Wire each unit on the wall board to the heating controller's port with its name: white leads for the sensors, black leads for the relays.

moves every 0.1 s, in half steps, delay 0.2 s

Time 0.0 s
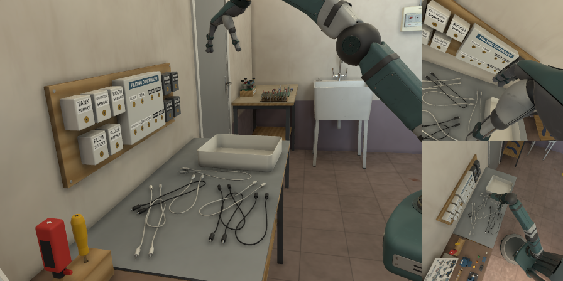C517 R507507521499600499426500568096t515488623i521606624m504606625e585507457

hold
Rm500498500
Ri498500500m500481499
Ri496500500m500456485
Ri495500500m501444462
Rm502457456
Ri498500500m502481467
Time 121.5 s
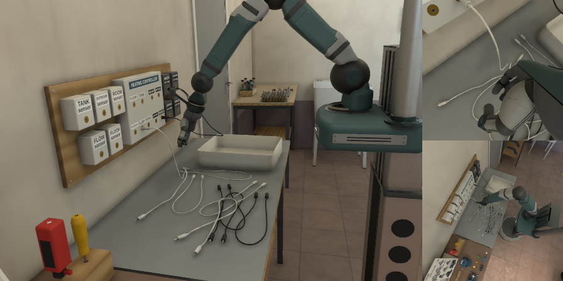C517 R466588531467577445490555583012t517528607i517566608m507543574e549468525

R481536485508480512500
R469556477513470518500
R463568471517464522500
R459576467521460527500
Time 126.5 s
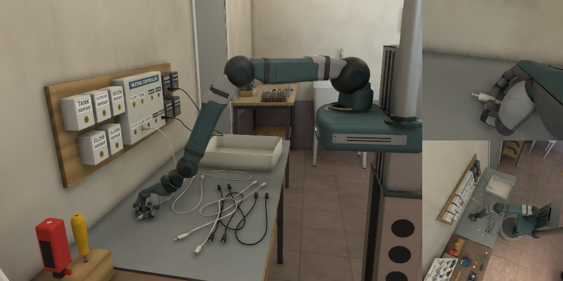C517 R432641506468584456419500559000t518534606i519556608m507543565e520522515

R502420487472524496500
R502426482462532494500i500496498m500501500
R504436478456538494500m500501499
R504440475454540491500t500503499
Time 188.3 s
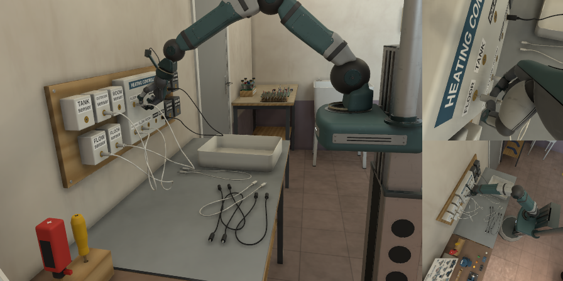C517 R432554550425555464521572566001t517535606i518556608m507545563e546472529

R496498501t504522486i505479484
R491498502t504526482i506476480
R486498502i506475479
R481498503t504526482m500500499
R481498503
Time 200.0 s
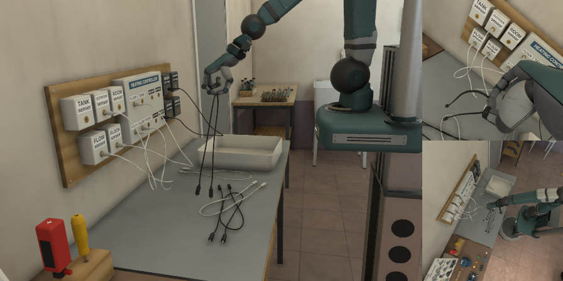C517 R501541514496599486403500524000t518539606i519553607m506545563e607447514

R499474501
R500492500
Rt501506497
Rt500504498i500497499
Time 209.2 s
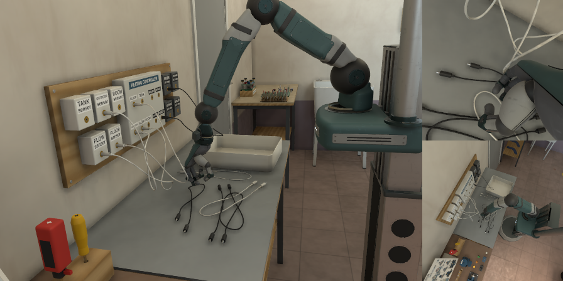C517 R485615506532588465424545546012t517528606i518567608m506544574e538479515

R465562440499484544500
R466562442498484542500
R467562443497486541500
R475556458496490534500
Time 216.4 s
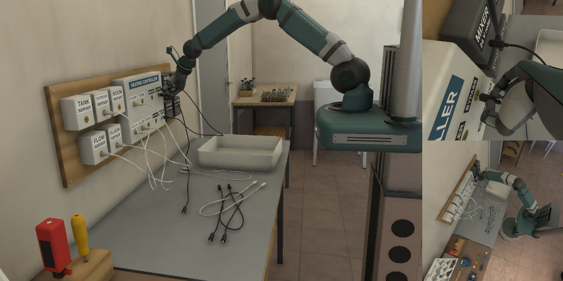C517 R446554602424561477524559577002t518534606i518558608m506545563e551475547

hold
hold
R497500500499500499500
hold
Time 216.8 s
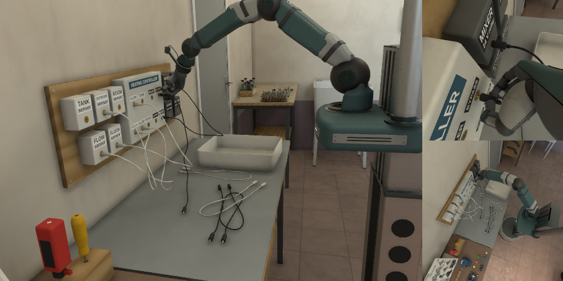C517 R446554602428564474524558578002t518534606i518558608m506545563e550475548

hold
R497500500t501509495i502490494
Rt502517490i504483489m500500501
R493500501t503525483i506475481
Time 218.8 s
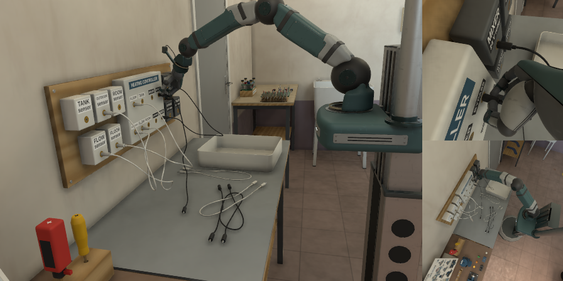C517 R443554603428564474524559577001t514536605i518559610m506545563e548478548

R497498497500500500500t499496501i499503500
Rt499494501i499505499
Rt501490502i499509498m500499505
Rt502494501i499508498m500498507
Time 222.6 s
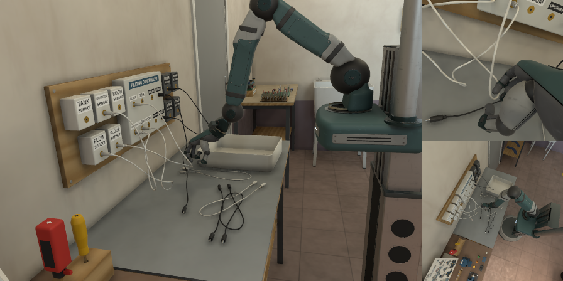C517 R478610535476593471423500563012t517528606i517566608m506543574e540478529

R504548453512480510500
R503534468508486509500
R502518482505492506500
hold
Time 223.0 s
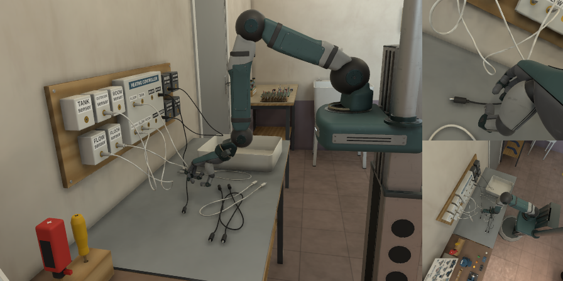C517 R479624523471593478412484545012t517528606i517566608m506543574e529493524

hold
hold
hold
hold
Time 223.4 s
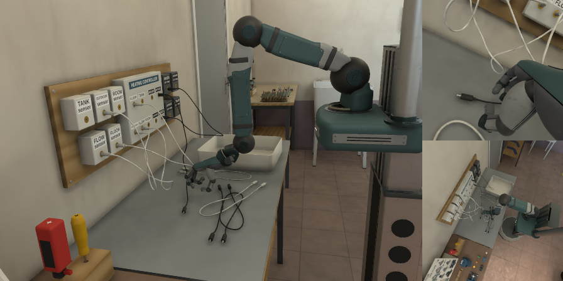C517 R479626521470593479411480542012t517528606i517566608m506543574e528496523

hold
hold
hold
hold
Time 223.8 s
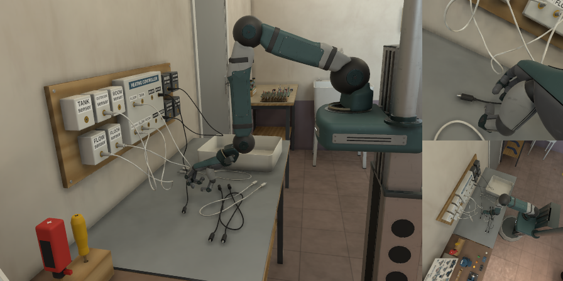C517 R479626521470593479411481542012t517528606i517566608m506543574e528496523

hold
hold
hold
hold
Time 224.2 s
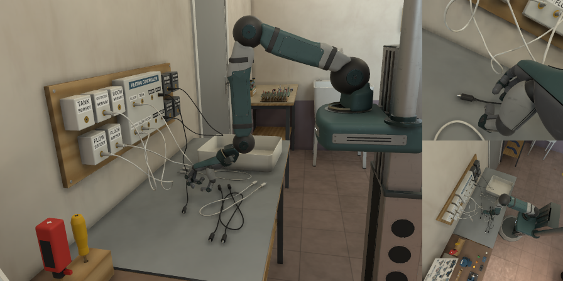C517 R479626521470593479411481542012t517528606i517566608m506543574e528496523

hold
hold
hold
R482514492498498491500t500499500
R462530485498496483500t500498500i500501500
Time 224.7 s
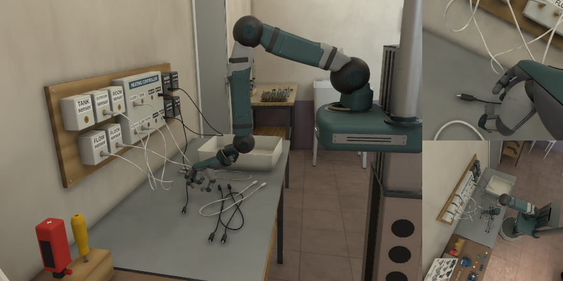C517 R479626521470593479411481542012t517528606i517566608m506543574e528496523

R450542481498494477500
R446546479498494474500i500501500
R461546484498496480500i500501500
R478540490499498490500
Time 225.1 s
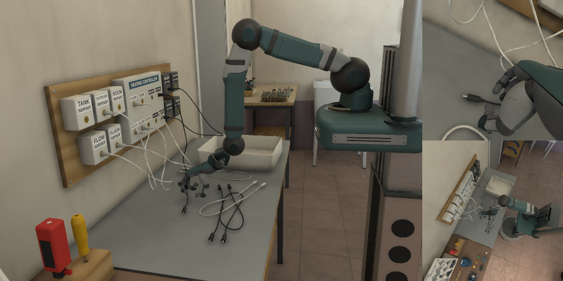C517 R471633517483596477408493539014t517527606i517567608m506544574e525501520

R489532497499500496500
R497524500
R500514500
hold
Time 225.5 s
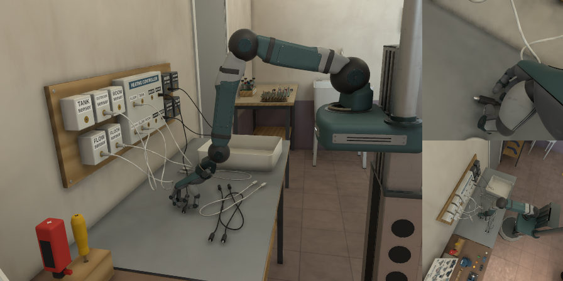C517 R467641515491597476408501538014t517526606i517568608m506544574e523506519

hold
Rt501504500i501495500
hold
hold
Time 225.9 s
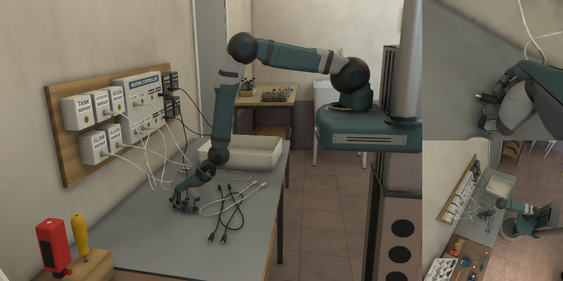C517 R467643515491597476408501538014t517526606i517568608m506544574e523508519

Rt500502500i500495500
Ri500495500
Rt500502500i500495500
Rt500503500i500495500
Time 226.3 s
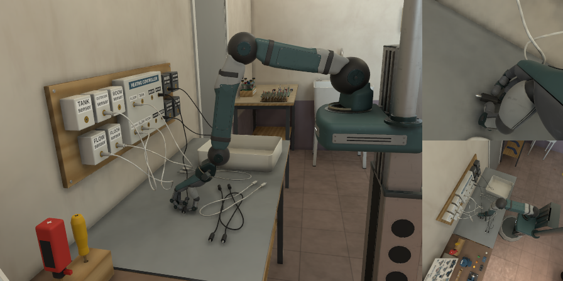C517 R467643515490597476408501538006t517531606i518561608m506544574e523508519

Rt500504500i500495500
Rt500500499i500498499
Rt501503498i501496497m500500498
Rt501506497i501494496m500500497
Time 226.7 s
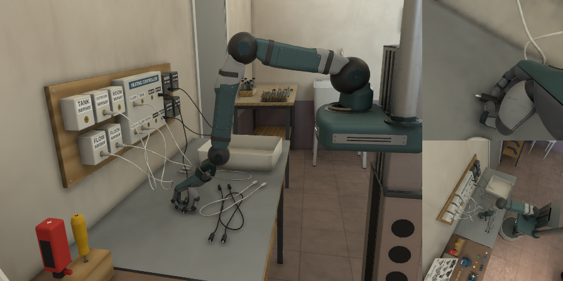C517 R467643515490597476408500538003t517532607i518558609m506544574e523508519

Rm500500497
Rt500507497i501493497m500500497
Rm500500497
Rm500500497
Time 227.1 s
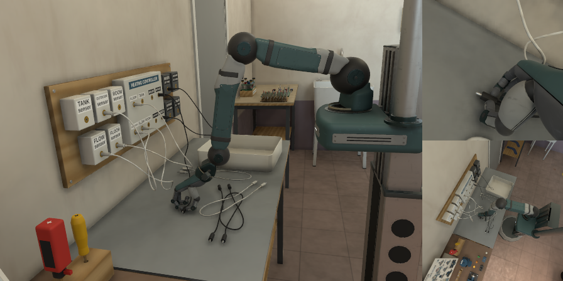C517 R467643515490597476408501538002t518533606i518557607m506544571e523508519

Rm500500497
hold
Rm500500497
hold
Rm500500497
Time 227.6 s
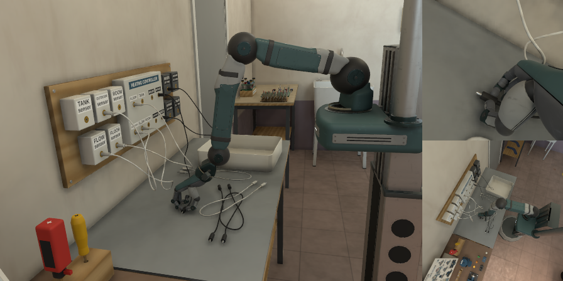C517 R467643515490597476408501538002t518534606i518557608m507544566e523508519

R501496501
R500492500
R500472500m500501499
R503448500
R523428495496504498500
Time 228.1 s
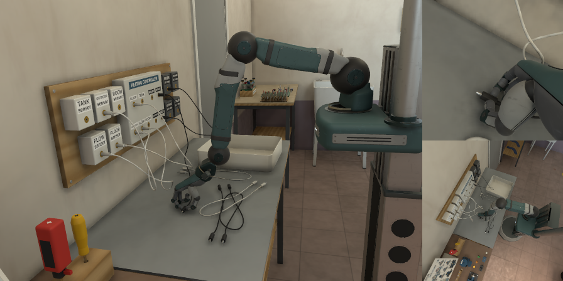C517 R467642515490597476408500538001t518534606i518557608m507544564e523507519

R550420487490508495500
R574420484486514494500
R590422486483520494500
R590424507482528492500
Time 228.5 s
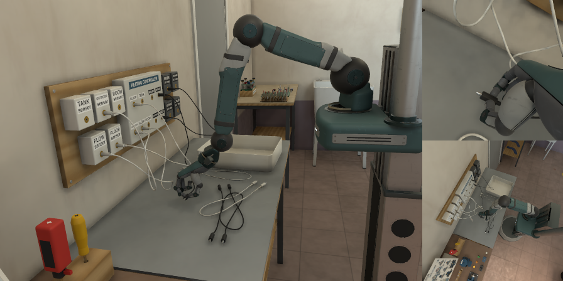C517 R474626514491596472409504542002t518534606i518557608m507545563e532488518

R582424536481536491500
R563432567481544491500
R547438587482548492500
R535444598485548495500
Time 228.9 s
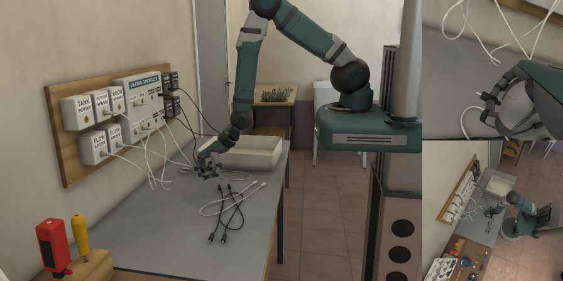C517 R491611516488592463419513558002t518534606i518557608m507545563e542474520

R532446603485548495500
R533446608485550495500
R533444608486550497500
R533444608486550497500
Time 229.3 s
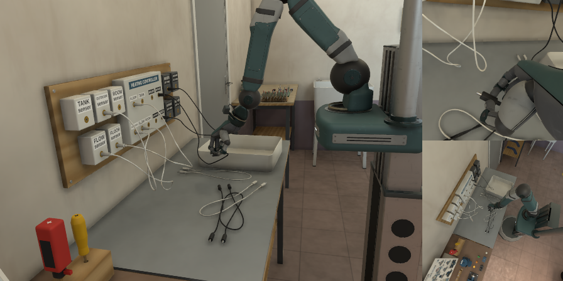C517 R499598535477588458445525580002t518534606i518557608m507545563e557463528

R533446608487550498500
R533446608487550498500
R534446609487550498500
R534446609487548501500
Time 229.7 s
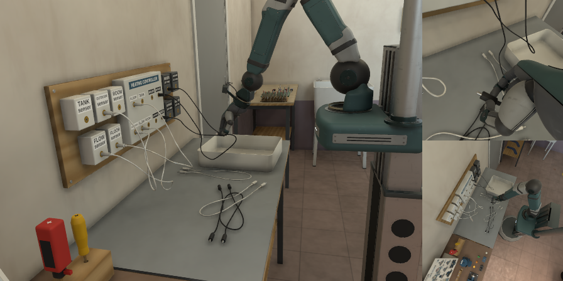C517 R505586556463584459478535591002t518534606i518557608m507545563e571456532

R533446608487548501500
R524452610489544499500
R513460612492538500500
R489480616496526501500
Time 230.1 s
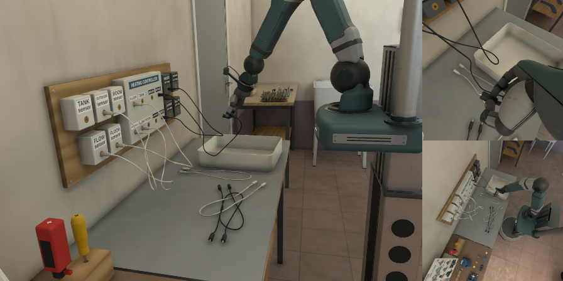C517 R511574578450580467511544589002t518534606i518557608m507545563e581453534

R465500613500514500500
R449514611
R443520606503500500500
R433524593
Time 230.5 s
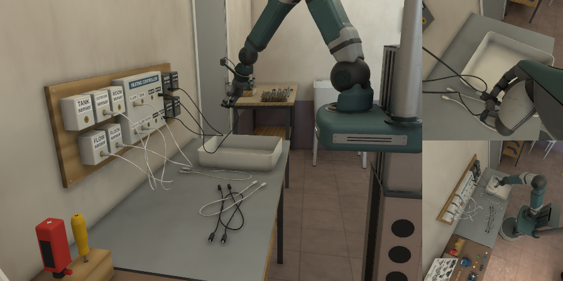C517 R507570605444578474529548583002t518534606i518557608m507545563e575459546

R420528575
R404532549499500501500
R393536522497500503500
R392536501496500504500
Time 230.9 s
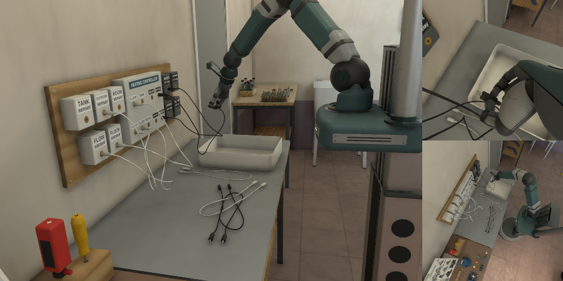C517 R494574621444579474528547583002t518534606i518557608m507545563e566469556

R397534488494500503500
R408528476494500503500t500507497i502492496
R418522469494500503500
R434514478
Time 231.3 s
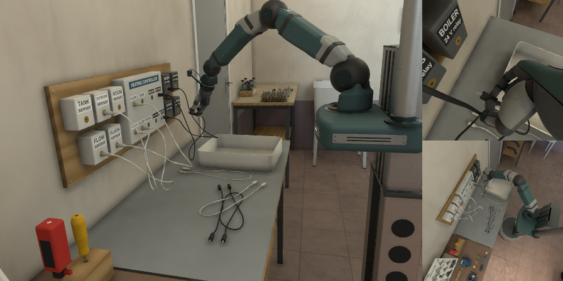C517 R471581623443577471528551581002t518534606i518557608m507545563e553483561

R451506493
R472502501
R489500502
hold
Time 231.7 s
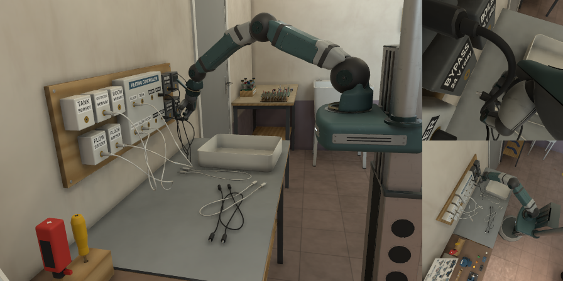C517 R456585619443576469527554580002t518534606i520557608m507545563e544494561

hold
hold
hold
hold
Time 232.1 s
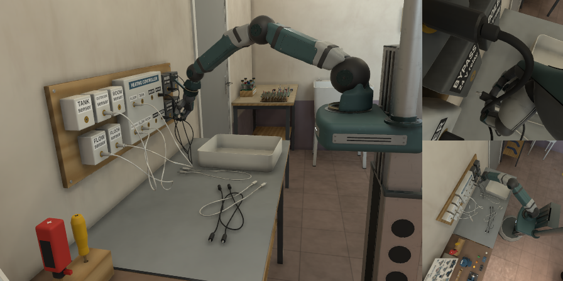C517 R455585619442575469527554580002t518534606i520557608m507545563e544494561

R501500499500500500500
hold
R500500500
hold
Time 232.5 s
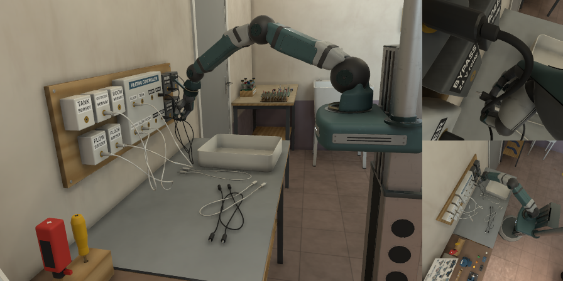C517 R455585619442575469527554580002t518534606i520557608m507545563e544494561

hold
R497498524500502500500
R495498542
R491498532500502500500
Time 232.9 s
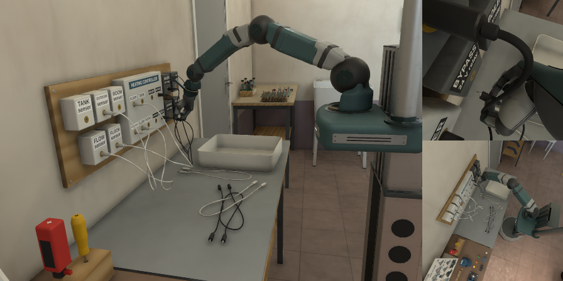C517 R455585619442575469527554580002t518534606i520557608m507545563e544494561

R491496514
R490494504
R491496502503500503500
R496496504506506513500
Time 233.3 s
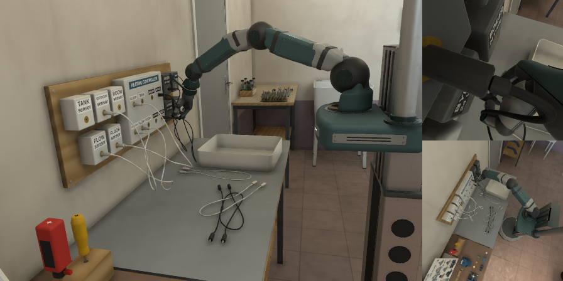C517 R454584625442576470528554580002t518534606i520557608m507545563e543499564

R498490504510512523500
R500490503511514527500
R500492503510514526500
R499494501504504510500
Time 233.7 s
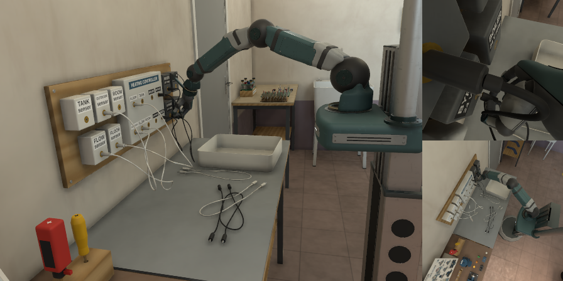C517 R452582626432570477527552581002t517534606i520557608m507545563e545494562

R497496503499494493500
hold
R497500500499498496500
hold
